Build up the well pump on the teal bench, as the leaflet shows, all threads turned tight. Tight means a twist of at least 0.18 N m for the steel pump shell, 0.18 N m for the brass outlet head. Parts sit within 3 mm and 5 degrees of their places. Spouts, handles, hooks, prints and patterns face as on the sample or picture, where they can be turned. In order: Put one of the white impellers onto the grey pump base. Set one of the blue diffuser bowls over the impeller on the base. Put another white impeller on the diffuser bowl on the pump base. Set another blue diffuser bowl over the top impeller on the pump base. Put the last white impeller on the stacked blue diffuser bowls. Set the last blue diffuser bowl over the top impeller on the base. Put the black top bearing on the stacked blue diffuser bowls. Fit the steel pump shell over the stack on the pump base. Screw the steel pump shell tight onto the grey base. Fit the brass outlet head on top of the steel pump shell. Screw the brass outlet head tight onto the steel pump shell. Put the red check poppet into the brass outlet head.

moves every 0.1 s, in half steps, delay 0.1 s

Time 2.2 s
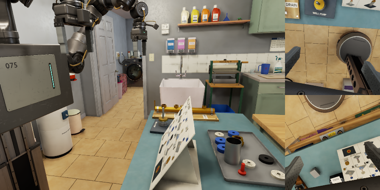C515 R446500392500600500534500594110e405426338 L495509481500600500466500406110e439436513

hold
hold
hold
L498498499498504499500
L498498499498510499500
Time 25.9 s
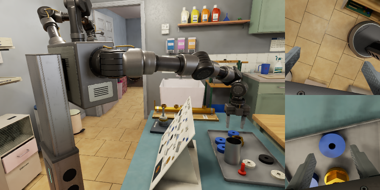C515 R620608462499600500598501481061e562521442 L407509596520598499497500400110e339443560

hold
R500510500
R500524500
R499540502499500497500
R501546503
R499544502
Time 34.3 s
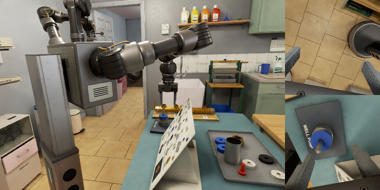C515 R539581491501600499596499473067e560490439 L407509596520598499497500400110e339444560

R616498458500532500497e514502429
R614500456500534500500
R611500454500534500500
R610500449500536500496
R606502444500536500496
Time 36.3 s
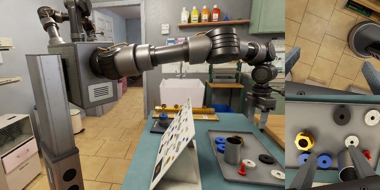C515 R618583411499600500502500400056e562501393 L407509596520598499497500400110e339443560

R524534389498530499500
R521554398500526500500
R518570408500522500500
R513584435498512499500
R508590458
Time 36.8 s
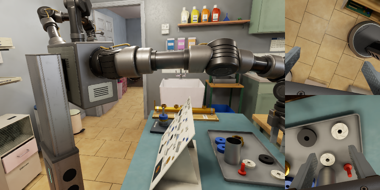C515 R623597388499600500481500402056e563513394 L407509596520598499497500400110e339443560

R504576481
R501552494
R500524500
hold
R500500500
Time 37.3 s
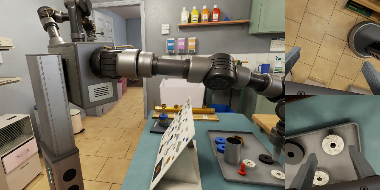C515 R623609385499600500482499402056e563521396 L407509596520598499497500400110e339443560

hold
hold
R500510500
R498524499501500498500
R499540497
R499548497
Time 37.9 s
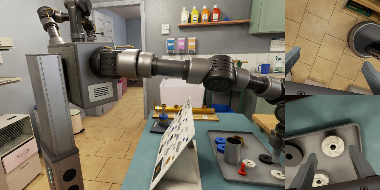C515 R623613385500600500481500402056e563524396 L407509596520598499496500400110e339443560

R501544498
R502534501
hold
R500506500
hold
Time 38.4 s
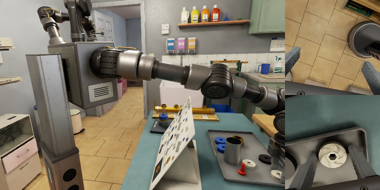C515 R623620385500600500481500402056e562530399 L407509596520598499497500400110e339443560

hold
hold
R500500500500500500484
hold
hold
hold
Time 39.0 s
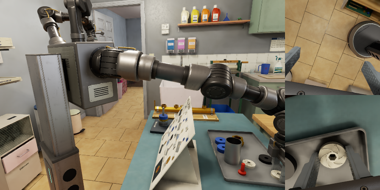C515 R623620385500600500482500402044e562530398 L407509596520598499497500400110e339443560

hold
R500500500500500500495
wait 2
R500486500
R500468500
R501436503
R499412506
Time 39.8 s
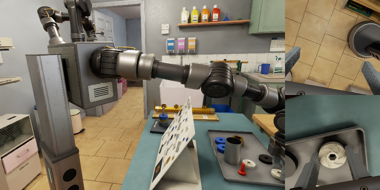C515 R623616385500600500482500402044e563525396 L407509596520598499497500400110e339443560

R496392519
R494384529
R494386550502502501500
R492398565501504503500
R491414585499506502500
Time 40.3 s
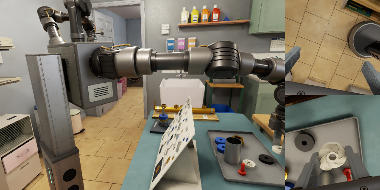C515 R623590392501600501481501402044e562507392 L407509596520598499497500400110e339443560

R489430601499508502500
R486446610500508500500e503458530
R482462615500508500500e503464534
R479476618500508500500e502468539
R475486620502508501500e505476547
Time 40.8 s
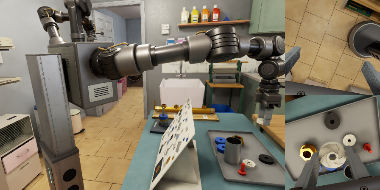C515 R619575418501600500474500403044e563497399 L407509596520598499497500400110e339443560

R469494619502508501500e505482547
R464498618502508501500e504484549
R456500616500510500500e502484548
R447500613500510500500
R438500608500510500500e499484541
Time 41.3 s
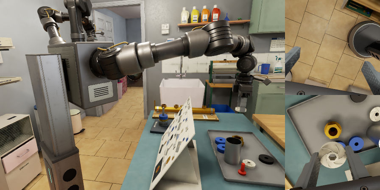C515 R611574447500600500467500406044e563493411 L407509596520598499497500400110e339443560

R431500601502510501500e498482538
R421498593502510501500
R414498586502508501500
R406498579500508500500e495482532
R400500571499510502500e493478535
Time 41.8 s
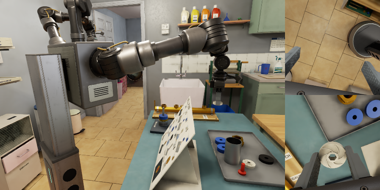C515 R592574470501600500460500408044e563489419 L407509596520598499497500400110e339443560

R395500563501510503500e494484529
R390500555502510501500e496494530
R386500551502508501500e495492532
R385500545500508500500e489478542
R383502540499508502500e487478548
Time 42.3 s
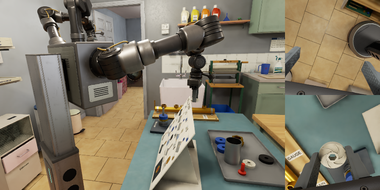C515 R565574485501600500453501412044e561485428 L407509596520598499497500400110e339443560

R381504536499508502500e487484553
R380508533501508503500e488496556
R382514530501506503500e485502563
R392526524501506503500
R413536520500504500500
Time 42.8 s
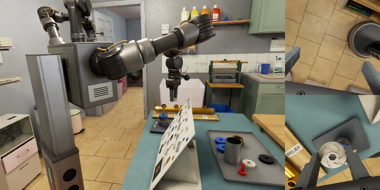C515 R536576493500600500448500415044e557484443 L407509596520598499497500400110e339443560

R446540512
R478536506
R497522501
R503510499
hold
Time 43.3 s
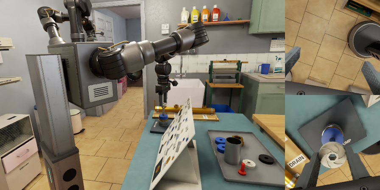C515 R527584495500600500446500416044e557489449 L407509596520598499497500400110e339443560

hold
hold
hold
hold
R501506498500498500500
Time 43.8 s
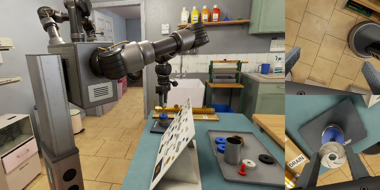C515 R527584495500600500447500415044e557489449 L407509596520598499497500400110e339444560

R499514497
R498522499
R500526500
R500536500
R500546500
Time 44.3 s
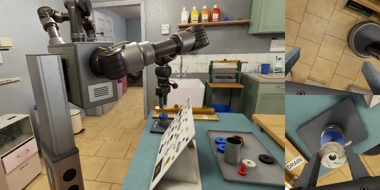C515 R527589495500600500447500415044e557493450 L407509596520598499497500400110e339444560

R500550500
R500548500e499532513
R500538500
R500524500
R500510500
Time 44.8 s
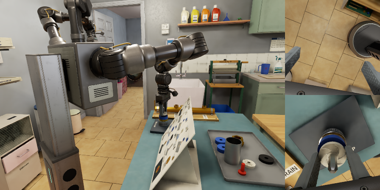C515 R527600495500600500447500415044e558501452 L407509596520598499497500400110e339444560

hold
hold
R500500500500500500514
hold
hold
hold
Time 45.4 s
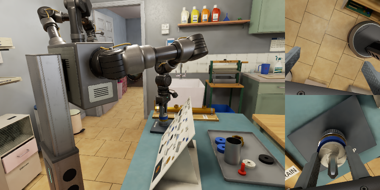C515 R527600495500600500447500415054e558501452 L407509596520598499497500400110e339444560

R500498500
R500488500
R501472498
R505448499
R516428500500498500500
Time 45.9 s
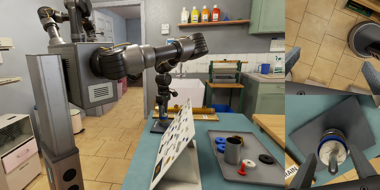C515 R527597495500600500447500415058e558497451 L407509596520598499497500400110e339444560

R550428502500494500500
R582442503500486500500e506458455
R608462499499476502500e507468453
R614476496500468500500
R615488487500464500500
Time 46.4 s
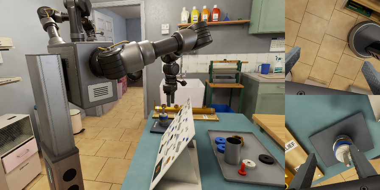C515 R544583495500600500458500409058e559488441 L407509596520598499497500400110e339444560

R611490482500462500503
R607494473500460500500
R599496463501460498500
R590498451501460498500
R583500440501460498504
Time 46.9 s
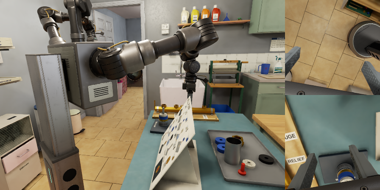C515 R570581489499600500489500401058e561488432 L407509596520598499497500400110e339444560

R574502427501460498500e509510445
R565506418498460499500
R557512408498460499500e509518431
R549518401500460500500e508524421
R540530398500462500500
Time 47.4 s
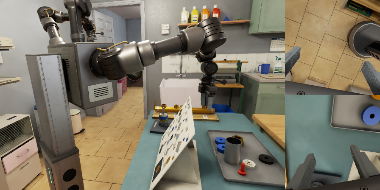C515 R587583470500600500523500403062e563491416 L407509596520598499497500400110e339443560

R534542399500464500500e502534422
R528558407500470500500e502546431
R523572418501480498500e501556440
R515582444501490498500e502562462
R509586466498496499500
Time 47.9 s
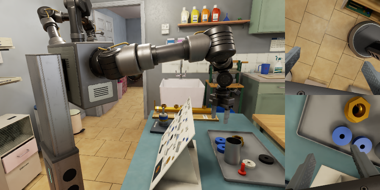C515 R594596448500600500546500411062e564503400 L407509596520598499497500400110e339443560

R504568486
R502544497
R499520502
hold
hold
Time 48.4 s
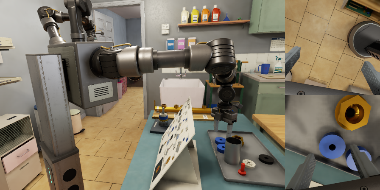C515 R595609445500600499547500411062e564509401 L407509596520598499497500400110e339443560

hold
hold
hold
R500510500
R500522500
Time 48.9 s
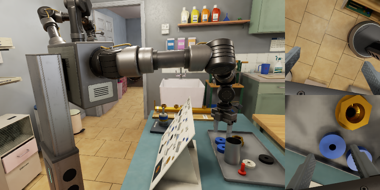C515 R595609445500600500546500411062e564509401 L407509596520598499497500400110e339443560

R501538498
R501546498503500499500
R500544500
R500532500
R500518500
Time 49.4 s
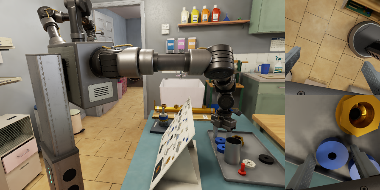C515 R595619445500600501546501411062e565515403 L407509596520598499497500400110e339443560

hold
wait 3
R498500499500500500487
hold
hold
hold
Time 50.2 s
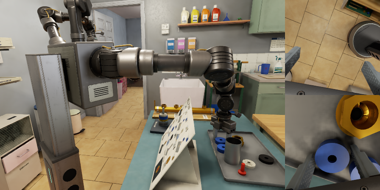C515 R595619445500600501546501411054e565515403 L407509596520598499497500400110e339443560

hold
hold
R500500500500500500494
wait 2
R500488500
R500472500
R501444503
R499420506
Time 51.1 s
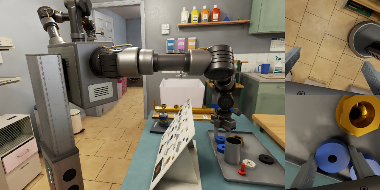C515 R595614445500600501546501411054e564512402 L407509596520598499497500400110e339443560

R495400513499500502500
R489392522e496442502
R486392536e496438514
R480398549
R474412564
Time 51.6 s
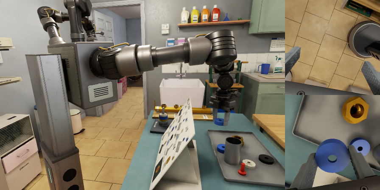C515 R592589451500600501547501412054e563499402 L407509596520598499497500400110e339444560

R466424577
R457440588e498454566
R449454593e495454571
R440468592500498500500e494464573
R431480589e494478573
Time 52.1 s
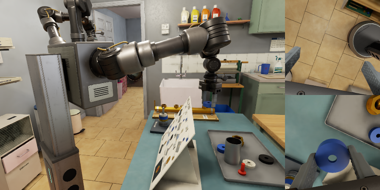C515 R581575472500600500547500412054e562488417 L407509596520598499497500400110e339443560

R420492583
R412498573e490484564
R403500561e486476559
R397500552500498500500
R392502540
